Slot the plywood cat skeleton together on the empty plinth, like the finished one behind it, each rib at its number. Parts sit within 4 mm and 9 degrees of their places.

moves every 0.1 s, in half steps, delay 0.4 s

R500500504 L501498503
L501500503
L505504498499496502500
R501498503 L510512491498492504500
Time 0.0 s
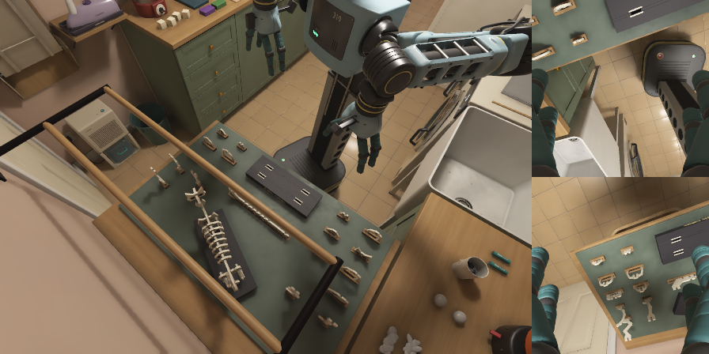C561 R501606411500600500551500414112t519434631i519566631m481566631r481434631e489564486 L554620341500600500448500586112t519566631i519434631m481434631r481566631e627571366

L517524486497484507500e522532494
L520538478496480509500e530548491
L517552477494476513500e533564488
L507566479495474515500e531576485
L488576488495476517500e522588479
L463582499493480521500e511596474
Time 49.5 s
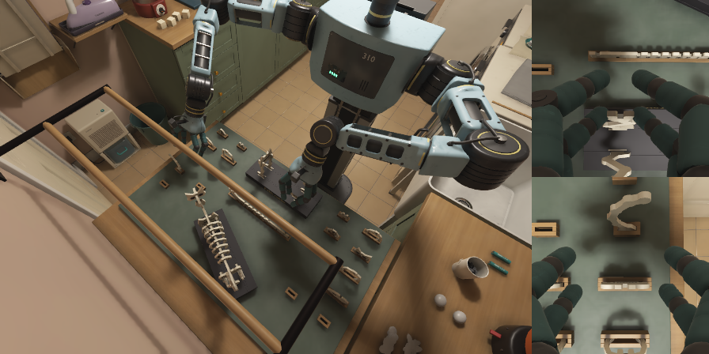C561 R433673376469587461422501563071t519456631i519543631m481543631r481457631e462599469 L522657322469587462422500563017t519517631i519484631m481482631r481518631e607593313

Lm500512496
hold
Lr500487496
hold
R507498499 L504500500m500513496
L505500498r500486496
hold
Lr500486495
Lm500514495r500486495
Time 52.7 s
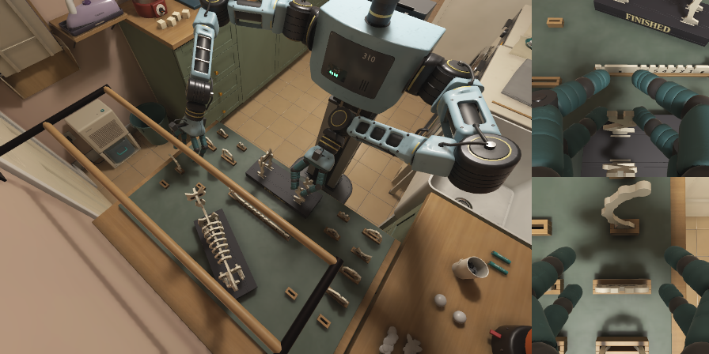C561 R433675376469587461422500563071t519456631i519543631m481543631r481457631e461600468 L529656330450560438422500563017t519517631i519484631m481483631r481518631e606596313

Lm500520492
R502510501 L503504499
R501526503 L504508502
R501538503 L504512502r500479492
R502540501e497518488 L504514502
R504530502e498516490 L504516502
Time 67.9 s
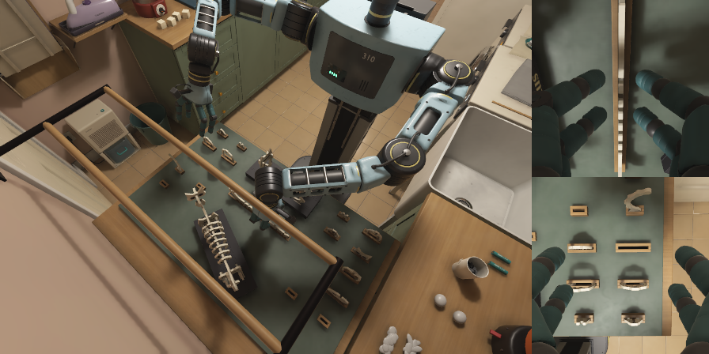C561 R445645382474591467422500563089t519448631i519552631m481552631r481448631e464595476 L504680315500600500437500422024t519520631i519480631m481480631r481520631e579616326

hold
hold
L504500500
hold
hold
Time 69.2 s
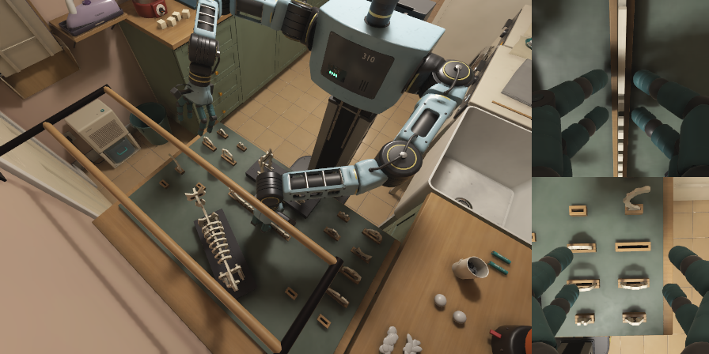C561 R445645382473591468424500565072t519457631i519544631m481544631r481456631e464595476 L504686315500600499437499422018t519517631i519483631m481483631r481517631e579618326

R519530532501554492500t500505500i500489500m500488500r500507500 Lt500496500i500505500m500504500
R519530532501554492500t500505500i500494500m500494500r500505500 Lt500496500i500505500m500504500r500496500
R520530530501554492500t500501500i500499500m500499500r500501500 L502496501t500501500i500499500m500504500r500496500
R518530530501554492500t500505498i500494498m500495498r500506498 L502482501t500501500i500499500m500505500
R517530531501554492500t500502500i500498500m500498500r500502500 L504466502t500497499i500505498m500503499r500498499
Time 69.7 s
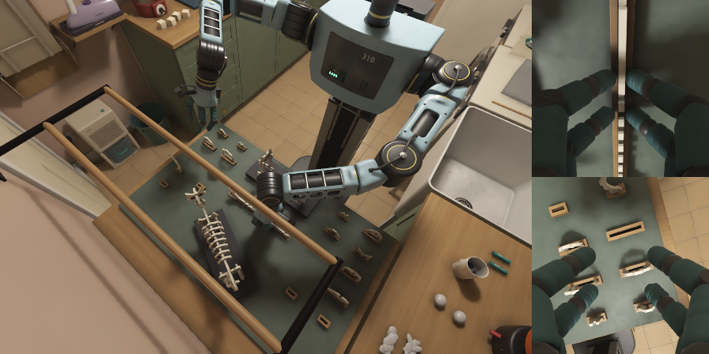C561 R448650387469592477446503584037t519475631i519528631m481528631r481473631e464596476 L504686315500600499437499422006t519511631i519490631m481488631r481512631e579618326

R517530531501554492500t500504499i500494498m500493498r500505499 L507438505t500492497i500512495m500509495r500492496
R517530531501554492500t500507498i500489496m500489496r500510497e497498492 L514414513t500489495i500517492m500514492r500486493
R520530530501554492500t500499501i500501501m500501501r500499501 L527396529t500489495i500517492m500515492r500485492
R520530530501554492500 L539386545i500516492r500485493
R519530532502552490500m500506502r500495502 L551382559m500514493
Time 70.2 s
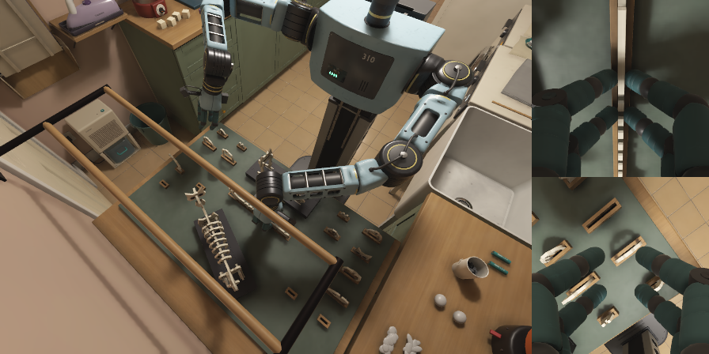C561 R451657394468594490483505598023t519481631i519519631m481520631r481480630e464597475 L504683315500600499437499422002t519510631i519492631m481492631r481510631e580617326

R517530531502554490500t500498500 L556384568
R516528533501554492500 L561390575503500499500r500486493
R517530531501554492500i500501500 L564400578
R515530531501554492500 L566418579
R515530531501552492500 L566436579
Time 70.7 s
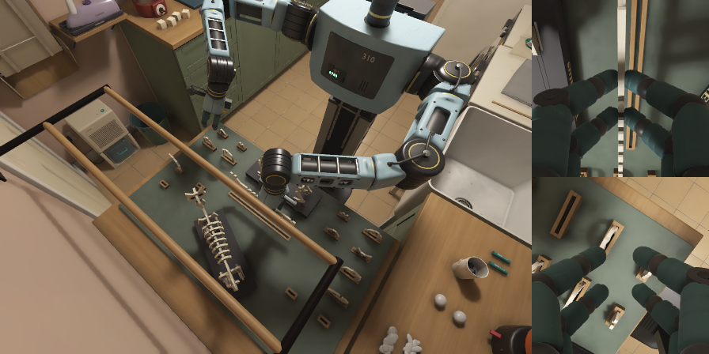C561 R454663400473596501519504598023t519480631i519519631m481519631r481481631e463597475 L509663322499600499437498422000t519508630i519493631m481493630r481509630e588608319

R514536528501546492500 L556462566
R512540523501536494500 L545486552e516492494
R509542515 L531510535e511500496
R506538507 L521526522
R504526502500504500500 L512532512
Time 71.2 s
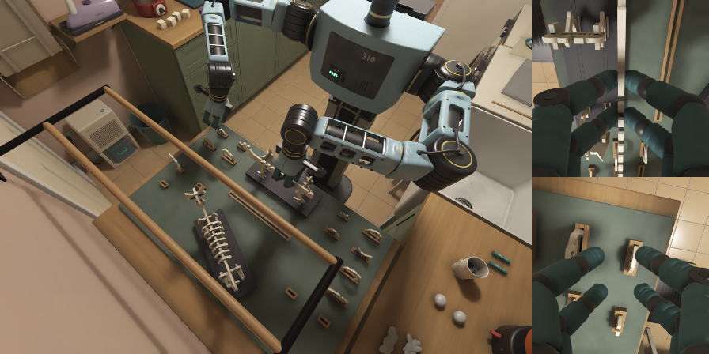C561 R456669406480597510549501587024t519480631i519520631m481520631r481480631e463599475 L520648335499600499437498422000t519508630i519493631m481493630r481509630e594603316

L508528506
L506520502501500498500
R504500502
hold
hold
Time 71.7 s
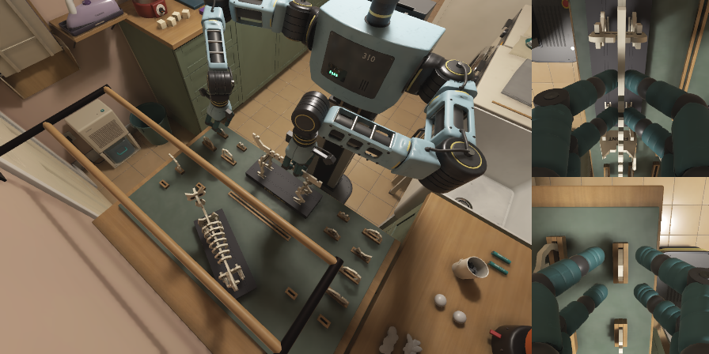C561 R458676408484598513563500578024t519480631i519520631m481520631r481480631e463601474 L525649342500600500437499422000t519508630i519493631m481493630r481509630e597603315

hold
R502516501 L504502500499500502500
R501532503 L504506500500500504500
R501542503 L506508501
R502538501 L504510500
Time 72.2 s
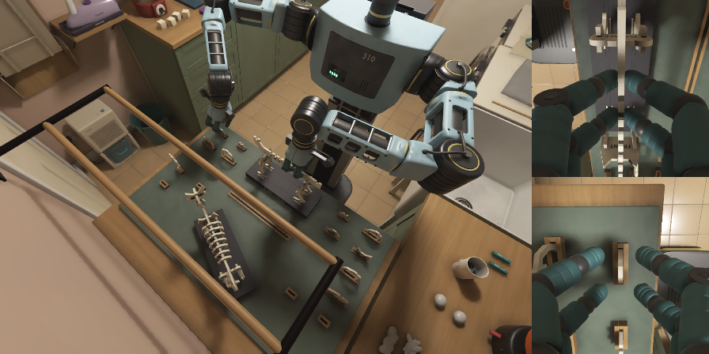C561 R458677409484598513563500578024t519480631i519520631m481520631r481480631e463601475 L526651342501600500437500422000t519508630i519493631m481493630r481509630e597604315

R504526502 L504512500499500502500
L504514500
L504516502i500517492m500513494
L504518502
L502518501
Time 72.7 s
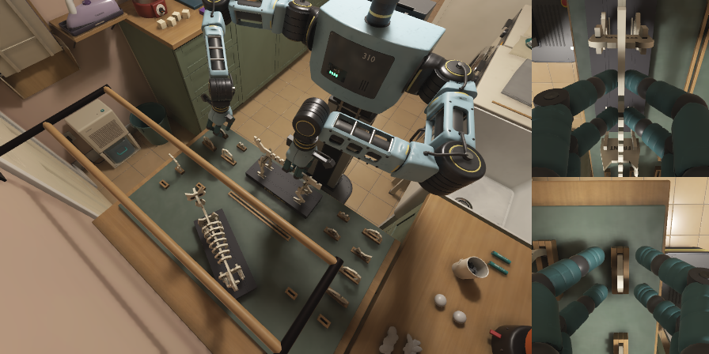C561 R458683409484598513563500578024t519480631i519520631m481520631r481480631e462602473 L526653342499600500437499422000t519508630i519493631m481493630r481509630e598605315

L502520501
L503520499
L503520499
hold
L504508502
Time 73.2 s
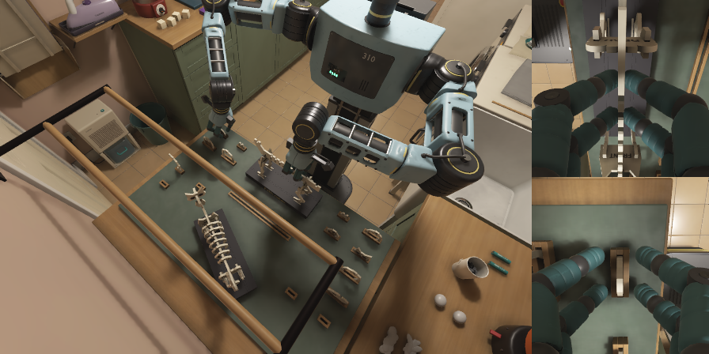C561 R458684409484598513563500578024t519480631i519520631m481520631r481480631e462602473 L526656342499600499437499422000t519509630i519493631m481493630r481509630e598606315

L504502502
hold
hold
R502500501t500505500i500494500m500495500r500505500 Lt500492497i500513494m500510496r500490496
R502502501 Lt500497499i500504498m500503499r500496499
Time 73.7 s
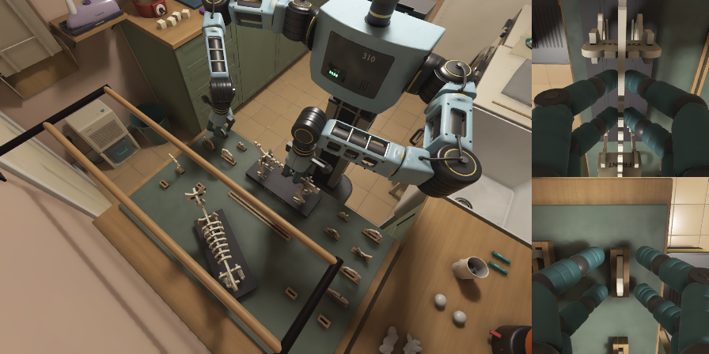C561 R458684409484598513563500578024t519480631i519520631m481520631r481480631e462602473 L526659342499600499437499422000t519509630i519493631m481493630r481509630e598607315

Rt500505500i500494500m500495500r500505500 Lt500501500i500499500m500499500r500501500
Rt500505500i500494500m500495500r500505500 Lt500503500i500497500m500497500r500503500
Rt500505500i500494500m500495500r500505500 L502498501t500505500i500495500m500495500r500505500
Rt500505500i500494500m500495500r500505500 L502494501t500518500i500481500m500482500r500518500
Rt500505500i500494500m500495500r500505500 L502478501t500523500i500475500m500476500r500523500
Rt500505500i500494500m500495500r500505500 L504462500
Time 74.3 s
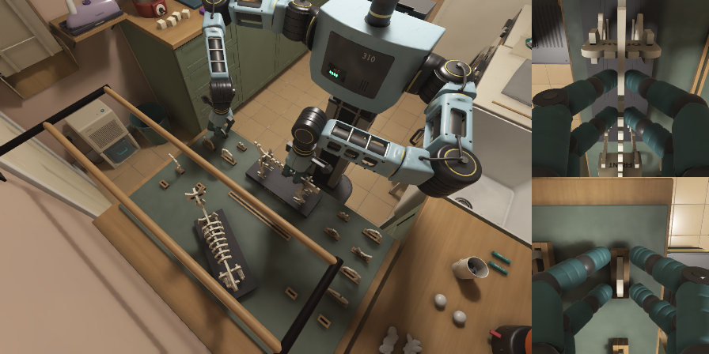C561 R457684409484598513563500578011t519486631i519513631m481514631r481486631e462603473 L526659342499600499437499422004t519511631i519491631m481491631r481511631e598607315

Rt500505500m500495500r500505500 L506448496498504499500i500489499
R503496499t500501499i500496498m500497498r500504498 L510442491496510500500r500504500
R503482499t500502498i500495497m500495497r500505497 L517452481492522499500
R505464498e502486501 L524466471487532499500
R512440492500494500500 L529478463484542497500
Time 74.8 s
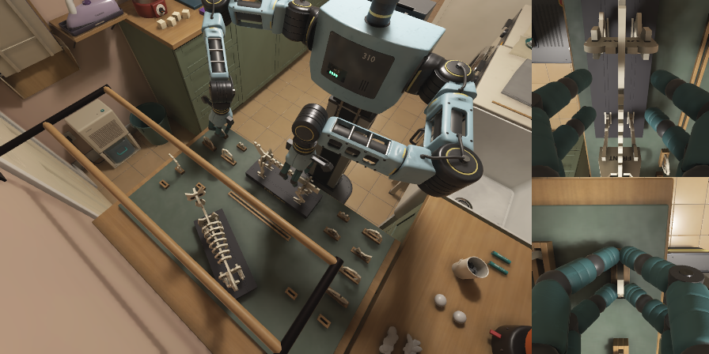C561 R457684409484598513563500578000t519492631i519506632m481509632r481491632e462603473 L526656342498600499437499422050t519533631i519467632m481468631r481532631e598606315

R524422480500486500500 L533484460482546496500
R545412461500474500500 L535486459482548496500
R562408442500462500500 L535488459482548496500
R577406429500452500500 L536490457481550498500
R584406423502448501500 L536492457481550498500
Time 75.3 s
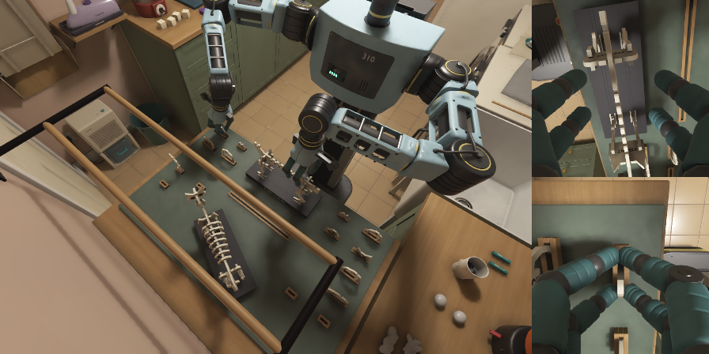C561 R458679408484598513562500579000t519492630i519505631m481509631r481491631e463601473 L529648337498600493425494434054t519535631i519465631m481465631r481534631e600602314

R586406422502446501500e497446418 L536496457481550498500
R586408422500446500500e503444412 L536502457481548498500
R586414422500446500500e508444412 L534508456479548498500
R586420422500446500500e512450412 L535514459480548496500
R586432422501446498500t500502499e518454410 L535522459480548496500
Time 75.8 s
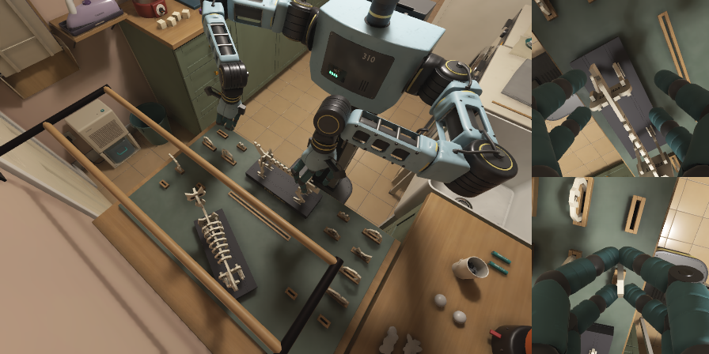C561 R470661396481598508539500592000t519492630i519505631m481509631r481491631e461595466 L535646329496598482408489463054t519535631i519465631m481465631r481534631e608600312

R585442419499446497500i500497498 L535528459482548496500
R585456419499446497500 L534536458481548498500
R585466421498444499500 L534540458481550498500
R585480421498444499500t500501499 L534546458481550498500
R585490421498444499500 L535550459481550498500
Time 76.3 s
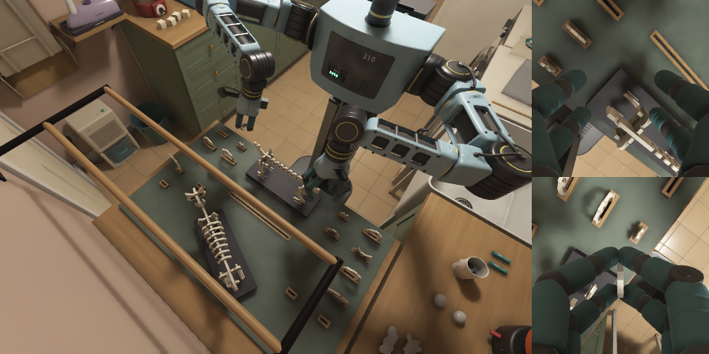C561 R486646381478598502504499600000t519492630i519505631m481509631r481491631e463585449 L541648320490595471401489496054t519535631i519465631m481465631r481534631e618600311

R585504421500446500500 L535552459481548498500
R585512421498446499500t500502500 L535554459481548498500
R584520423498446499500e545504417 L535554459479548498500
R580524426498448499500 L533554460482548496500
R574524430498450499500 L528556466484540497500
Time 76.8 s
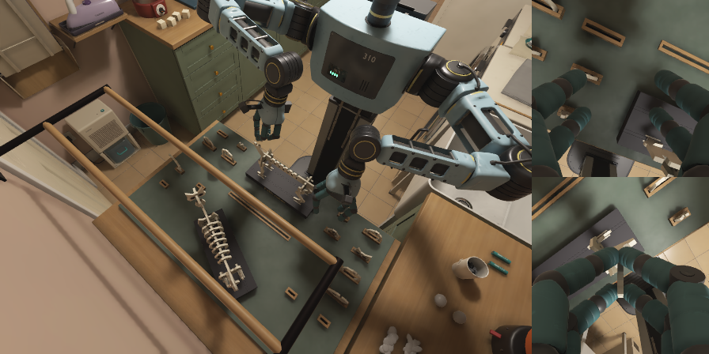C561 R502640365480598494468499595000t519492630i519505630m481509631r481491631e468580432 L547657311481592465405491530054t519535631i519465631m481465631r481534631e631604312

R567524436498454499500 L522556475487532499500
R557524444498460499500t500502499i500496498 L513552486
R547526453498468499500 L507542494496510500500
R537528466498476499500 L502526501
R526530474498482499500i500496499
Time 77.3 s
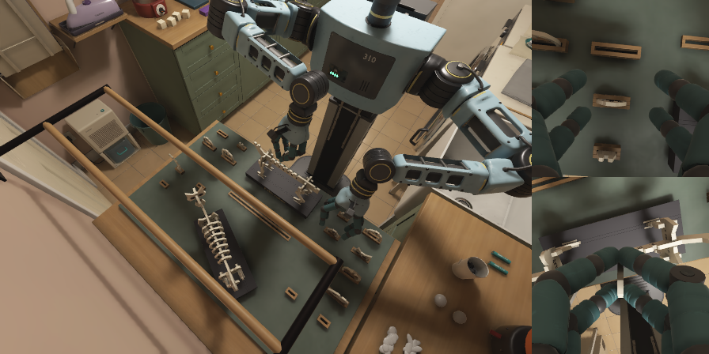C561 R519645348484598488435499576000t519492631i519506630m481509631r481491631e478581413 L554669303470587462420499559054t519535631i519465631m481465631r481534631e645608316

R517530486498488499500
R509528495
R502520501
hold
hold
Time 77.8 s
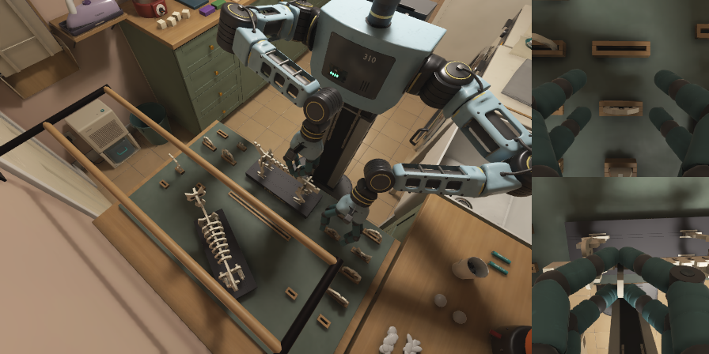C561 R526650341486598485423499564000t519492630i519505631m481509631r481491631e483585406 L555674302469587461422500563054t519535631i519465631m481465631r481534631e646610316

hold
Ri500497498
hold
hold
hold
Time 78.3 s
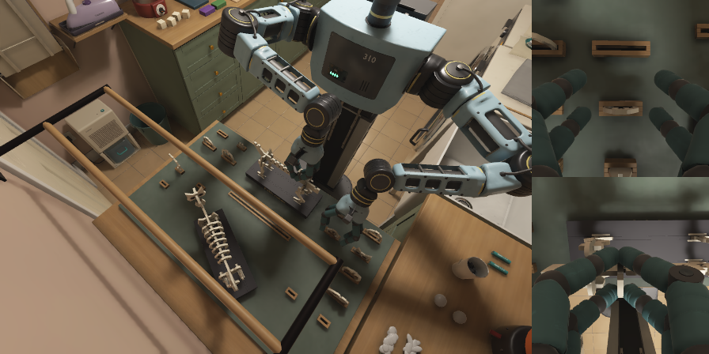C561 R526653340487598484422499563000t519492630i519506630m481509631r481491631e483586405 L555674302469587461422500563054t519535631i519465631m481465631r481534631e646610316

hold
R498500506 L497498503
hold
hold
R498498504 L498498504
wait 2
R497502503499500497500 L501512503e496500498
R495506502500500496500 L501524503e494502498
R495510502 L499536502e486506496
R497510501 L499540502
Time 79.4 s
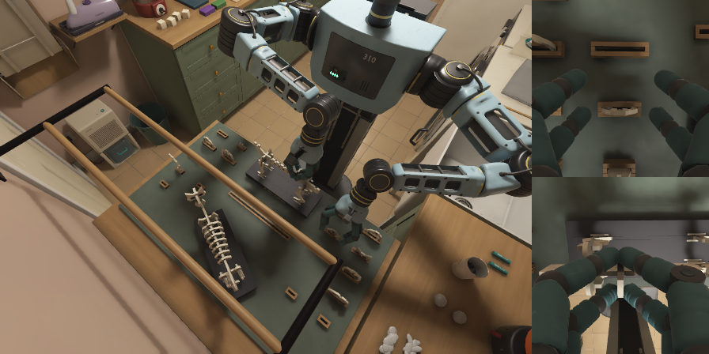C561 R526653341487598484422499563000t519492630i519506630m481509631r481491631e483586406 L554674302469587461422500563054t519535631i519465631m481465631r481534631e646610316

R499512502 L501536503
R501514503 L501530503
R501516503
R500516504
R500516504
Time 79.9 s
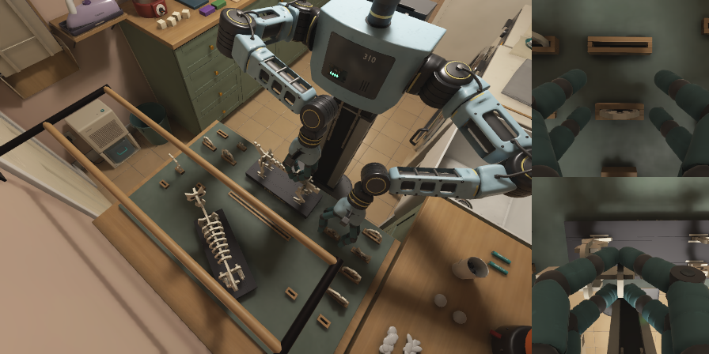C561 R525655340488598484422501563000t519492630i519506630m481509631r481491631e482588406 L554680302469587461422500563054t519535631i519465631m481465631r481534631e644611316

R500516504
R499512502i500496498
hold
R499502502
Ri500496499
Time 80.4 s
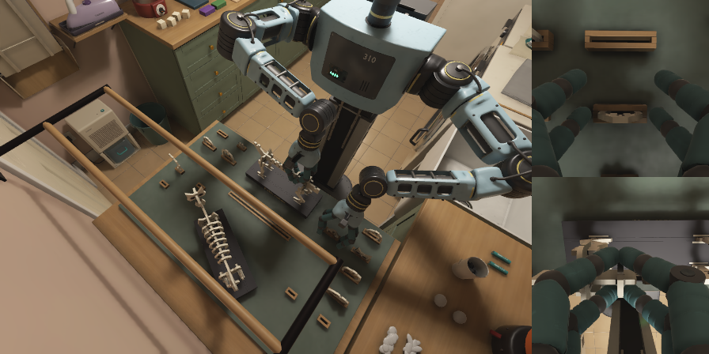C561 R526658341489598484422501563000t519492630i519506630m481509631r481491631e482589406 L554683302469587461422500563054t519535631i519465631m481465631r481534631e644612316

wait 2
Rt500501500i500498499m500497499r500504499 L501500503t500490500i500510500m500505500r500495500
Rt500496500i500503499m500501499r500499499 L501502503
Rt500492500i500510500m500506500r500494500 Lt500495500i500505500m500505500r500495500
Rt500492500i500510500m500507500r500492500 Lt500497500i500504500m500505500r500495500
R500498504t500495501i500508501 Lm500505500r500495500
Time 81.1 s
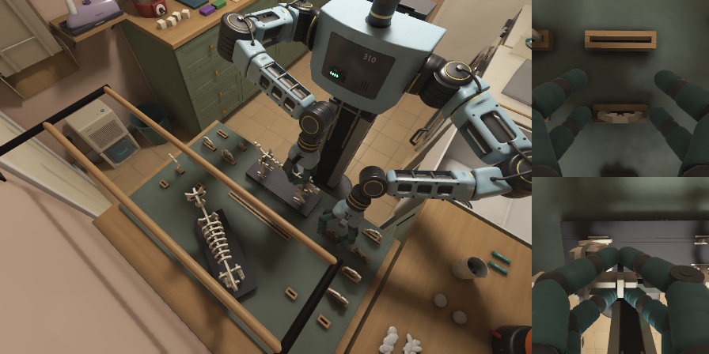C561 R526659340488598484422501563000t519492630i519505631m481509631r481491631e482590405 L554683302469587461422500563054t519535631i519465631m481465631r481534631e644612316

R500494504 Lm500502500r500498500
R500478504 Lt500496499i500507499m500507499r500493499
R498460504 L498496504t500492498i500512497m500513497r500487497
R487442505 L498482504t500491497i500515495m500516495r500484495
R469432511497500503500 L498464504t500504501i500495501m500503500r500498500
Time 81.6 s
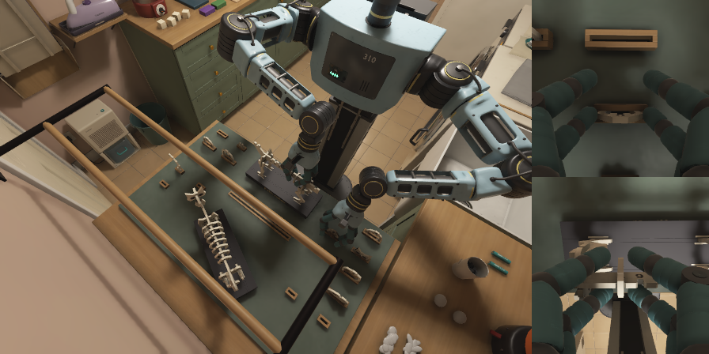C561 R526659340488598484422501563016t519484631i519515631m481516631r481484631e482589406 L554683302469587461422500563034t519525631i519475631m481472631r481528631e644612316

R432440521493500506500 L493446510498508499500t500507502r500498500
R394454532490500509500 L487432520498518499500r500497500
R367470540486500511500 L477420533500532500500m500504500r500496500
R355482544485500513500 L470412544500542500500m500505499r500495499
R350496544485500513500e441504605 L466408548500548500500r500494499
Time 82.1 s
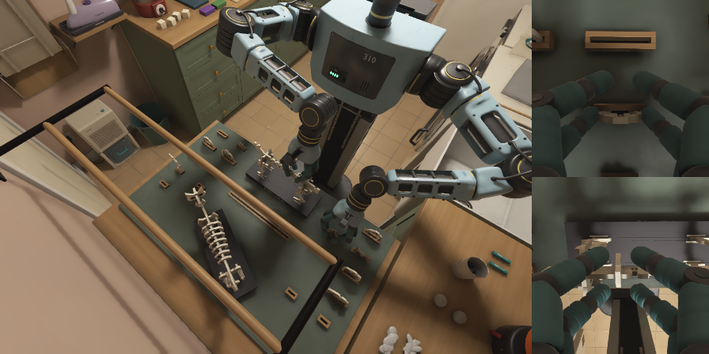C561 R523650341488598484422501563017t519484631i519516631m481516631r481483631e480585409 L554680302468587461422500563022t519521630i519483629m481473631r481527631e645611316

R352512545485500513500e448512604 L464406552500552500500m500506499
R355530544485500513500 L462408551500554500500r500494499
R357546542487502514500 L462408553500554500500m500506499r500493499
R362562540488502512500 L460414552500554500500m500507499
R366572538488502512500 L462422553500554500500r500492499
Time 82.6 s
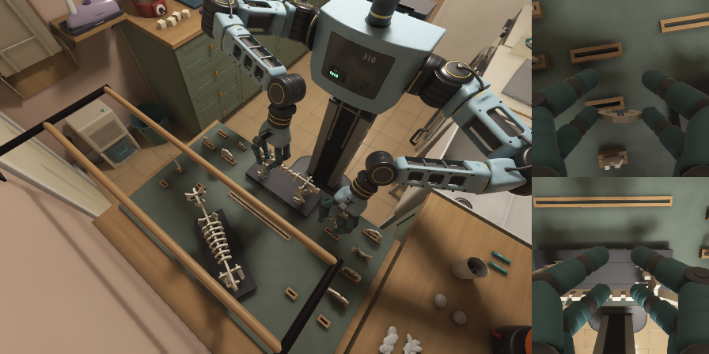C561 R498646348481595475422501563017t519484631i519516631m481517631r481483631e468585429 L549665308461587469438500579033t519525631i519475631m481473632r481527631e646606316

R370580537488500512500 L462432551502554501500m500508499
R377584538488500512500 L462444553502554501500m500508498
R397582531489500510500 L462456553502554501500m500509498r500491498e463480490
R422576525490500509500e495530531 L460468552500554500500
R452564516e497522516 L462480551500554500500m500509498
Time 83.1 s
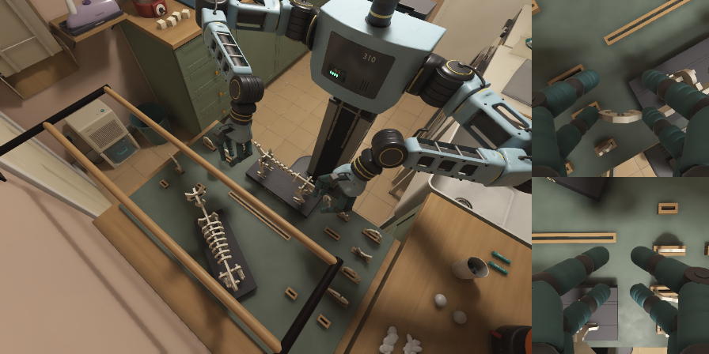C561 R473654354475591467422501563017t519484631i519516631m481517631r481483631e462591443 L542650317453587483467501594033t519525631i519475631m481473632r481527632e644602315

R476550509 L462492551500552500500r500490498
L462502551502554501500m500510497r500490497
R499514502 L462512551502554501500r500489497
R502504501 L462518551501552503500
L463520549501550503500m500511497r500489497
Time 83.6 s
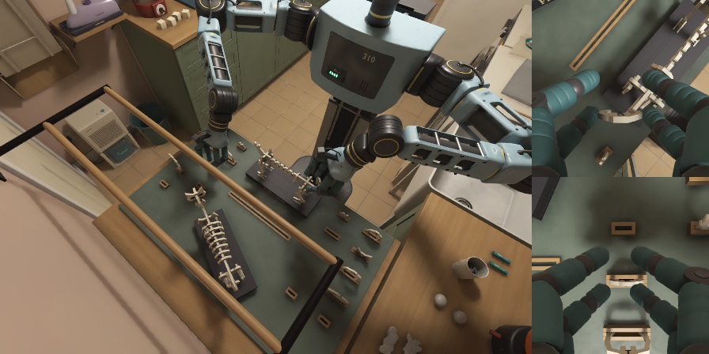C561 R453670360469587461422500563017t519484631i519516631m481517631r481483631e460599453 L534641329451587503506500600033t519525631i519475631m481473632r481527632e635598313

L466520548501548503500
L468520543500546500500m500512497r500488497
L472522538500538500500
L477524532500532500500
L483528525500524500500m500513497r500487497
